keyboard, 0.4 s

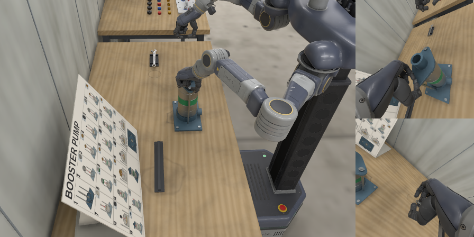R 49 705 1230, 0 100 0, -99 0 -15, 8, tips 17 31 106, 18 63 108, 6 43 74, -10 40 66, -22 39 59. L 62 758 930, 0 100 1, 72 1 -70, 2, tips 21 -34 107, 18 -58 108, 7 -44 64, -10 -41 57, -21 -40 52. Base. Camera 959, 2 70 71, 100 -2 0

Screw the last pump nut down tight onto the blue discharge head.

R> d1 f6 s29 x1 L> r2 x2 thumb 0 24 16 index -5 -22 15 middle 0 0 -1 ring 0 0 -1 little -1 0 0
